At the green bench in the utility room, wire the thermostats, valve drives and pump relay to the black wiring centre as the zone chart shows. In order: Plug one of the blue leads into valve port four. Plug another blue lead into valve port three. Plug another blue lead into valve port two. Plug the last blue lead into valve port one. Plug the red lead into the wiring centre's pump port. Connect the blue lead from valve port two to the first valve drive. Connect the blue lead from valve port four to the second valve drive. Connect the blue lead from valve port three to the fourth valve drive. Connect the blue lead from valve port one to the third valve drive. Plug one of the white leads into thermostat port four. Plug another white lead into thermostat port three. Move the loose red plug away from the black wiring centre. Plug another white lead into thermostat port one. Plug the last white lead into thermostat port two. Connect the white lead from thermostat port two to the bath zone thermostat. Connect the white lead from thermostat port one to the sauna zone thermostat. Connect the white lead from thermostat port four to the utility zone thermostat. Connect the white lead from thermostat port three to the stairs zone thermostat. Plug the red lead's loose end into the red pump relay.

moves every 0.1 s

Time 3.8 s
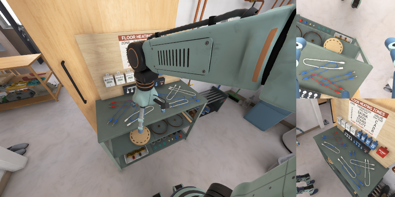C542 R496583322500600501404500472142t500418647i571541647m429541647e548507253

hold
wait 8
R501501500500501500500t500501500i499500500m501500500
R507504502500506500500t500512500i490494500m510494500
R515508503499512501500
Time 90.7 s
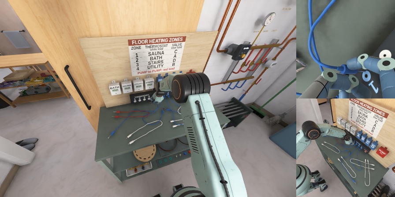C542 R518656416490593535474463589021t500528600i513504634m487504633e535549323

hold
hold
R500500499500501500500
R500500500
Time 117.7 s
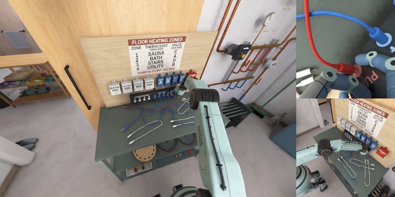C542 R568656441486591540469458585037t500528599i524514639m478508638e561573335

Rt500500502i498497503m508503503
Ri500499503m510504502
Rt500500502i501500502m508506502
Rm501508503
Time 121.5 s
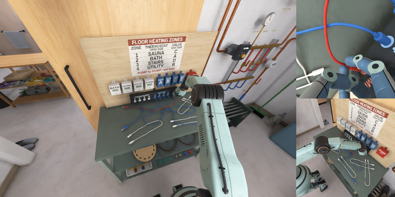C542 R569653435490593536474463589015t500528602i510502645m492502645e560566332

R502498502
R501497503
R499497504t500500499
R498498506
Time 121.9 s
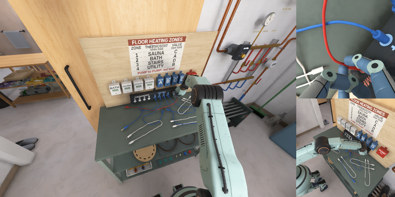C542 R569653436490593536474463589015t500528601i510499645m492499644e561566332

R497500507t500500501i489501495m510501496
R497501507i489504496m509503497
R498502508i490506498m508505498
R499502509i491507498m508507498
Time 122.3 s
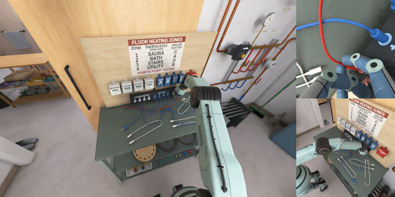C542 R569653437490593535474463589016t500528602i510495643m492495643e560569334

R499501511
R499500511
R498499512
R497498512
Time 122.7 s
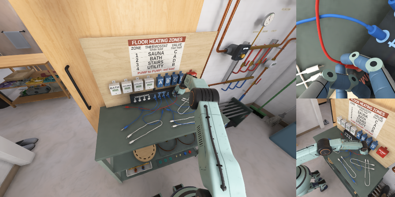C542 R569653439490593535474463589018t500528602i511492642m493493641e561573335

R496499511
R495499510
R495500510
R495501511
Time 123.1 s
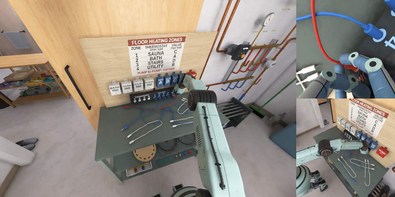C542 R568653442490593535474464590020t500528602i510491641m493491641e560576336

R496502512
R498502512
Rt500500498
Rt500498498
R497500509t500497500
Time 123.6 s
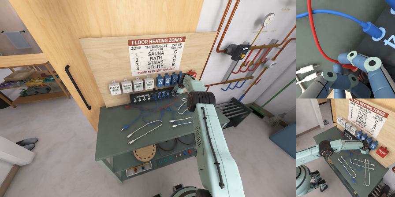C542 R568653443490593535474464590022t500528601i511488640m494489639e560579337

Rt500498498
Rt500500498i493510501m506512502
Rt500502499m505512502
hold
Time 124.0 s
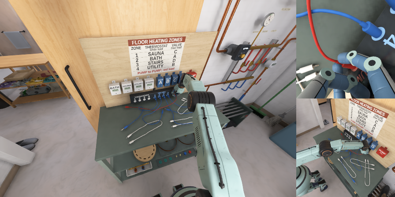C542 R568653443490593535474464590023t500526599i512487640m494487639e560579337

R498500507
R499500504t500501502
R500500500t500501500
R501500496t500500498
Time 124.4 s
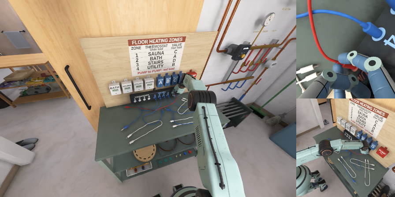C542 R568653441490593536474463589021t500528601i511489641m493490640e560576336

R502500494i492508500m506510501
R502500493t500499499i491505498m507507499
R502500493i490502496m509504497
R502500495
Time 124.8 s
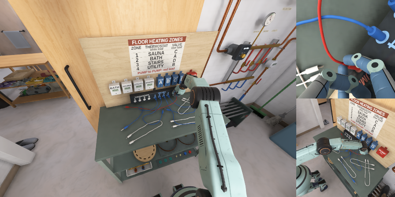C542 R569653438490593536475462589014t500527599i511499644m493499643e560570333

R501500497
hold
hold
Rt500501503i506504499m492505501
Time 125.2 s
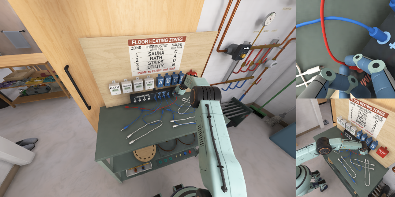C542 R569653438490593536475462589014t500527599i511500645m493501644e560569333

Ri507504500m493504500
Rt500500499i507504499m493504499
R500499500t500500498i506505499m493504499
Ri508508501m490507502
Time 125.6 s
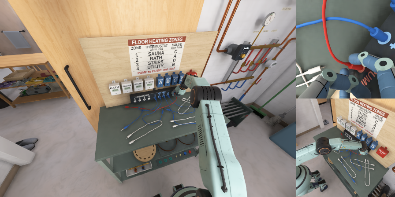C542 R569653437490593536474463589026t500528599i518506643m485506643e560569333

Ri505507503m492507503
Rt500500501i502505503m495505503
hold
Rt500500502
hold
Rt500501502
hold
R500499500t500500501
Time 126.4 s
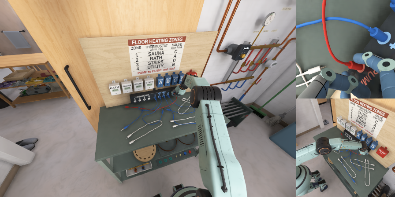C542 R569653437490593536474463589036t500528602i522512646m479512646e560569333

R501492498
R502485495
R504481488
R506480480
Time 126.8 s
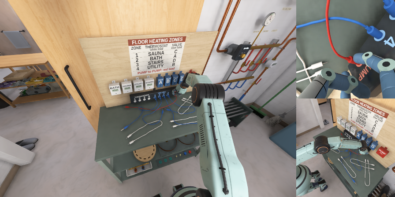C542 R570648435490593536474462589036t500528603i522512646m479512646e561563331

R508482471
R510486466
R509490470
R506493479
